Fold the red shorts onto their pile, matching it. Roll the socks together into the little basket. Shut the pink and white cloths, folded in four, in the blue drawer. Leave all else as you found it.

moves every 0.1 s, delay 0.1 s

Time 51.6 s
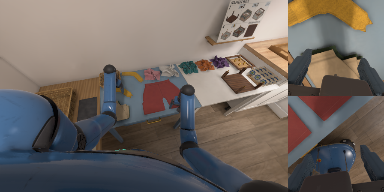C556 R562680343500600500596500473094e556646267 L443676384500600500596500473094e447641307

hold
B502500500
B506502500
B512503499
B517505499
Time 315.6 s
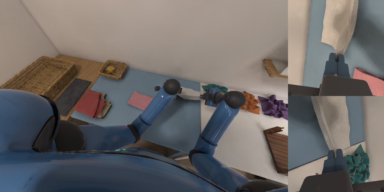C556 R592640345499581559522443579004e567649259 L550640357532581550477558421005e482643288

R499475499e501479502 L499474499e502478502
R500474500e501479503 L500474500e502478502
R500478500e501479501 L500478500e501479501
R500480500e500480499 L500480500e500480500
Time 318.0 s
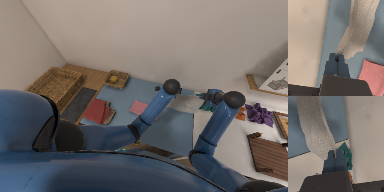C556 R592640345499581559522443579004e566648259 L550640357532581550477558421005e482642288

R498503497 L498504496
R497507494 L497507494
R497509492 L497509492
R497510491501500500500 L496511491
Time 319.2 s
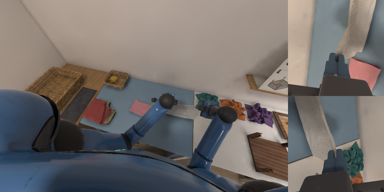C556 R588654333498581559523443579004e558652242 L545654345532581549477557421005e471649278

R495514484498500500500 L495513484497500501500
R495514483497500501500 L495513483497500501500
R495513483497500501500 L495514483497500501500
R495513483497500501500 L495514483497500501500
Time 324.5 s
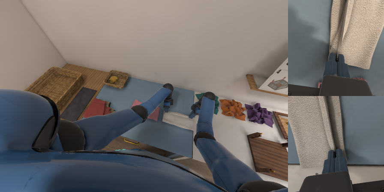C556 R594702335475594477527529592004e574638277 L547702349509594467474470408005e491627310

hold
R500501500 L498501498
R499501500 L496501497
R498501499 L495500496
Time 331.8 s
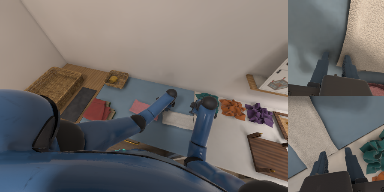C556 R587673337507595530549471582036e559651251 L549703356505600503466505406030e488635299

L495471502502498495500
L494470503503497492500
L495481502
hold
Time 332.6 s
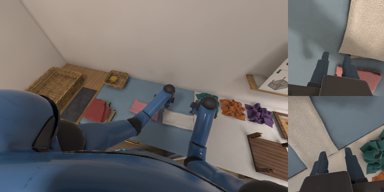C556 R587673337507595530549471582036e559651251 L546690357513599506469510405030e483639296

L503518493492502503500
L504524492491502503500
L504525493492502503500
L501521496495501502500
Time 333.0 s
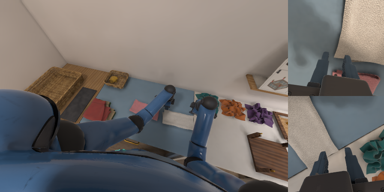C556 R587673337507595530549471582036e560651251 L548697355509599496467499406030e487636300

L500517498
L500512500
L500508500500500499495
L499504499
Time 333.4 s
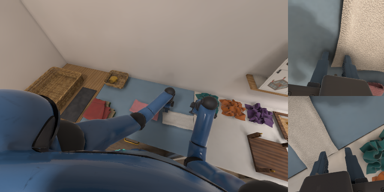C556 R587673337507595530549471582036e560651251 L548705354508599491466495406030e489633302

L498502497500500500490
L498502496
L499502496500500500487
L499502497
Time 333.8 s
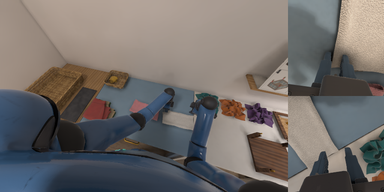C556 R587673337507595530549471582036e559651251 L548706353508599491466494406020e488634302

L499502497500500500495
L498502496
L498502496500500500495
L498502496500500500495
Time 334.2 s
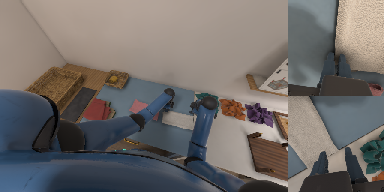C556 R587673337507595530549471582036e560651251 L548705352508599491466495406010e487635301

L499502497
hold
L499503498
hold
hold
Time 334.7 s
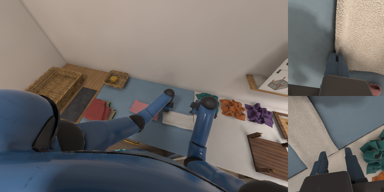C556 R587673337507595530549471582036e560651251 L547705351508599492466495406003e487636300

hold
L498496498
L498489497
L498484496
L497482495
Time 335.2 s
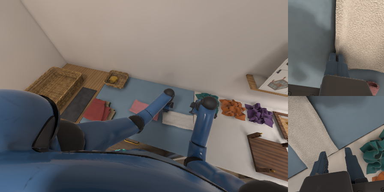C556 R587673337507595530549471582036e559651251 L547703350508599491466495406003e486636299

L495482493
L494484491
L493488488
L492491487
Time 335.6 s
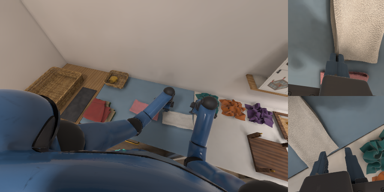C556 R587673337507595530549471582036e559651251 L545696347508599492466495406003e483639296

L492496486
L493499486
L494500488
L495500490
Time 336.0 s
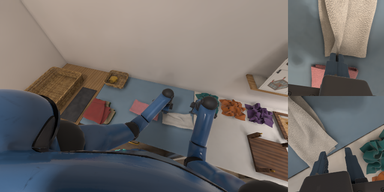C556 R587673337507595530549471582036e560651251 L542693341508599492466495406003e479643291

L498500494
hold
hold
hold
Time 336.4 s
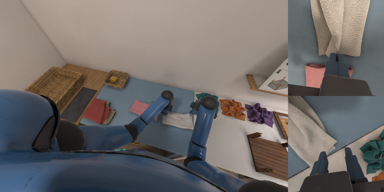C556 R587673337507595530549471582036e560651251 L540694339508599491466495406003e478644289

R501503501497498501500
R502507503493496502500
R504511505490494503500
R505512506488492503494
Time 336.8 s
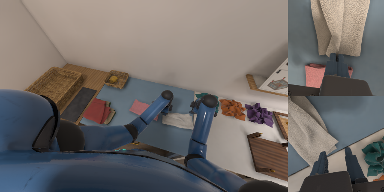C556 R588675338504597523546477586036e561650254 L540693339508599491466495406003e478644289

R505513506487491504500
R505514506486491504500
R506515506485490504500
R506516506485490504500
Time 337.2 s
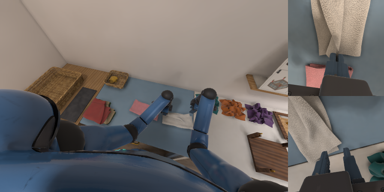C556 R590681341496600503535499594030e565646265 L540694339508599491466495406003e478644289

R506516505487492504500
R505516505489493504500
R504516504491494503500
R503516502494495502500
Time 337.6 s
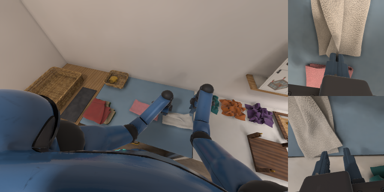C556 R593689343491598482522519596030e570639277 L540694339508599491466495406003e478644289

R501517500497497501500
R500518500
R500518499
R500517499
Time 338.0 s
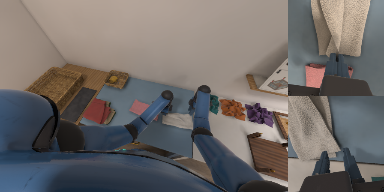C556 R593697343490597478518524595030e571636282 L540694339508599491466495406003e478644289

R500514499
R500511500
R500508500
R500505500
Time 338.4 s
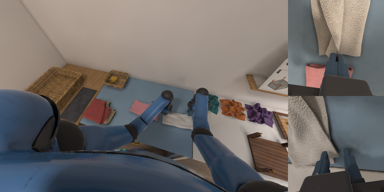C556 R593703343490597478518524595030e571636282 L540694339508599491466495406003e478644289

R500504500
R500503500500500500495
R500501499
R499500498
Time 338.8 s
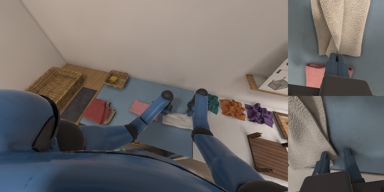C556 R593704343490597478518524595030e572636282 L540694339508599491466495406003e478644289

R499500498
R499500498500500500494
R500500498
R500501498500500500495
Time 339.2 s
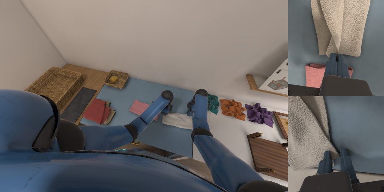C556 R593704342490597478518524595019e571636281 L540694339508599491466495406003e478644289

R500500498
R499500497
hold
R500499498500500500495
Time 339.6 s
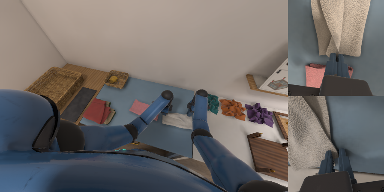C556 R593705341490597478518524595014e571637280 L540694339508599491466495406003e478644289

R500498498
R500499498500500500497
R499500498
R499500498500500500507
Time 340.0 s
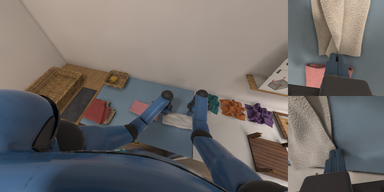C556 R593704341490597478518524595000e571638279 L540694339508599491466495406003e478644289

R499499498
hold
hold
R500500500500500500495
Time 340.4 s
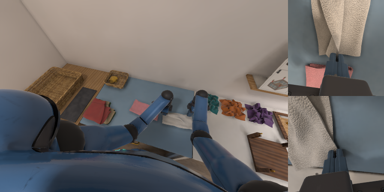C556 R593704340490597478518524595004e570638279 L540694339508599491466495406003e478644289

hold
hold
hold
hold
hold
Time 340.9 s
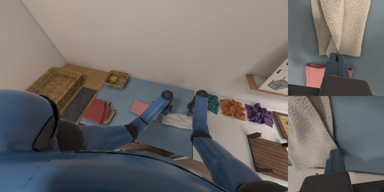C556 R593704340490597478518524595000e570638279 L540694339508599491466495406003e478644289

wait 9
R500493500
R501487501499500500518
R501488503498500500500
R501492506497500500536
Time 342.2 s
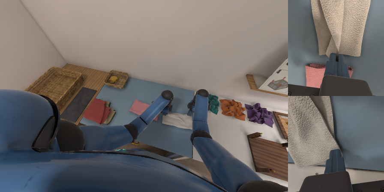C556 R593702340490597477518524595000e571638279 L540694339508599491466495406003e478644289

R502495508496500501500
R502496508495500501500
hold
hold
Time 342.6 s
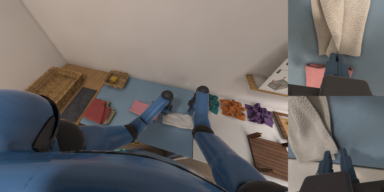C556 R594699343489595472518530594026e573633285 L540694339508599491466495406003e478644289

hold
hold
hold
hold
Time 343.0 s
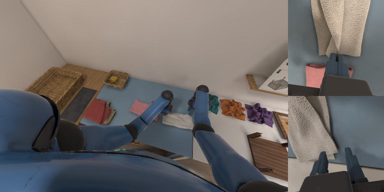C556 R594699344489595471518530594036e573633286 L540693339508599491466495406003e478644289

R499504499505500498496
R498508496510499496492
R497510494511498496500
R498510496510498496500
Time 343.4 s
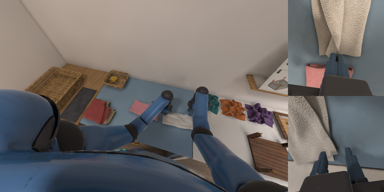C556 R593701342492597478518523596034e570637280 L540694338508599491466494406003e478644289

R499511498
R499511499
hold
R500502500500500500494
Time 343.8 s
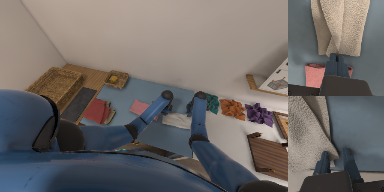C556 R593705342496599487517514598028e568641275 L540693339508599491466495406003e478644289

R500501499
R500500497500500500489
R500500497499500500500
R500502497496500501495
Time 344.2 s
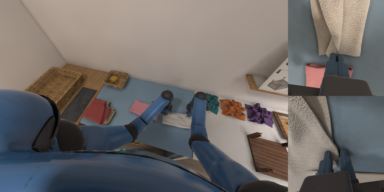C556 R593705341496599487517514598017e568641274 L540693339508599491466495406003e478644289

R499501497494500501500
R499501497494500501496
R499501496493500501500
R500501496493500501495
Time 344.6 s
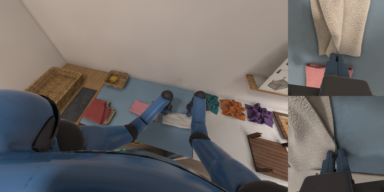C556 R592705340495598480517521596008e569639277 L540694339508599491466495406003e478644289

R500500497495500501500
R500500498497500501500
R500501498
hold
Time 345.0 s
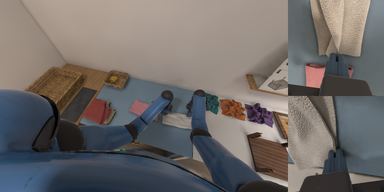C556 R592705339493596472516528594003e570637281 L540694339508599491466495406003e478644289

R500500499500500500490
hold
R500501499
hold
hold
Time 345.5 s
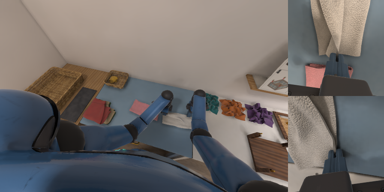C556 R592705339493596472516529594002e570637281 L540694339508599491466495406003e478644289

R501496498503502500500 L500496498502500500500
R501490497508503501500 L500492496504500499500
R501486496511503502500 L499489493505500498500
R502484494511503501500 L499488492506500498500
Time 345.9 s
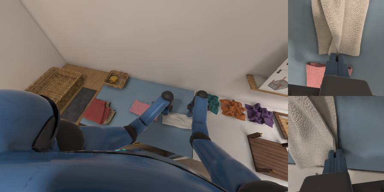C556 R592703338491598480519521596002e569640276 L540691337509599495466499406003e477645287

R502484491511502500500 L499489492506500498500
R502484488511501499500 L499489492505500498500
R503484485510500498500 L499488492505500498500
R503484482510500498500 L500488491505500499500
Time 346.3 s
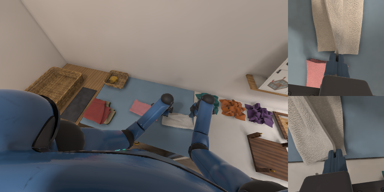C556 R593695334492600497521505598002e567646264 L540686334513599504466508406003e474647283

R502484481510500498500 L500489490505500499500
R501485481510500497500 L499489490505500498500
R501485483510500497500 L499490491505500498500
R501484484510500498500 L499490492505500498500
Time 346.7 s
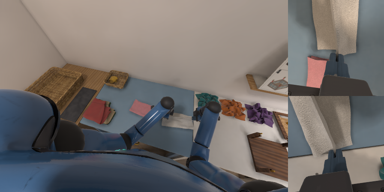C556 R594689326496599512521489597002e562650251 L540681330515598512467516407003e470649278

R500485485509500498500 L499491492505500499500
R500486485509500498500 L500491492505500499500
R500486486509500498500 L500492491504500498500
R500487486508500498500 L499493491504500498500
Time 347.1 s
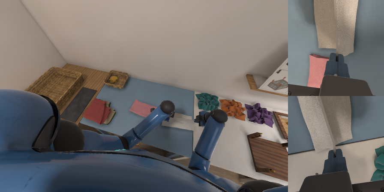C556 R594682319498596527520474594002e557652240 L540677326518597519467524409003e468650274

R499488486508500499500 L499495490505500499500
R499489486507500499500 L499496490505500499500
R499491487506500498500 L499496489505500498500
R499494488504500499500 L498498488504501498500
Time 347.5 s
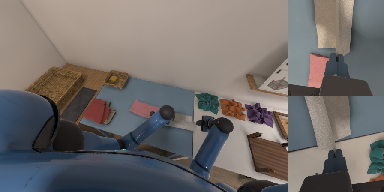C556 R593677313500593537520463591002e552653231 L539675322520595526468531411003e464651271

R498499488502500500500 L497503487
R498504489 L497508487501500500500
R498506491 L498511488502500500500
R499507493 L497511490
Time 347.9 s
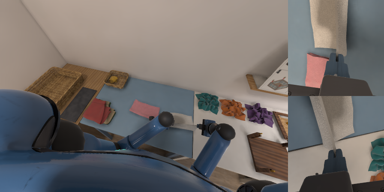C556 R593677308501592540519461590002e548652226 L538677316521593529468535412003e460652267

R499504496 L498507494
hold
hold
hold
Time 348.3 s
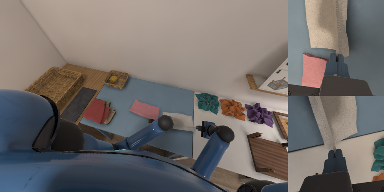C556 R592678306501592540519461590002e546652224 L538680314521593530468536412003e457652266

hold
hold
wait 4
R502502505499500500500 L501500505499500500500
R503504510497500500500 L502501511497500501500
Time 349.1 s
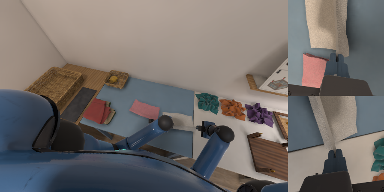C556 R592678306501592540519461590002e546652224 L538680314522593530468535412003e457652265

R503505514496500501500 L503502516496500501500
R503506516495500501500 L503503518495500502500
R503508517494500501500 L503505518495500502500
R502509517494500501500 L503506518495500502500
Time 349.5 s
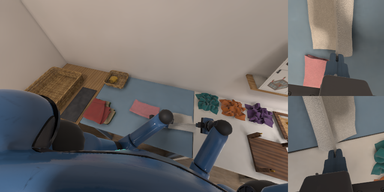C556 R593681312500594534520467592002e551653230 L539680321520595524467530410003e462652269

R502510516494500501500 L503508518495500502500
R502512516493500501500 L503509517495499502500
R502513516493500502500 L503511516494500502500
R502513516493500502500 L502512517494500502500
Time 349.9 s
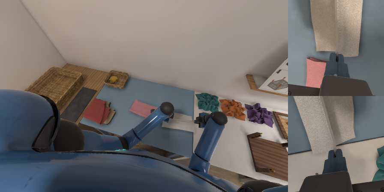C556 R595685320498597525520476595002e557652239 L540684328517597516467521408003e468650275

R503513516493500501500 L502512516495500502500
R502512516494500501500 L502513514495500502500
R501512514495500501500 L502514513496500501500
R501512511496500501500 L502514511497500501500
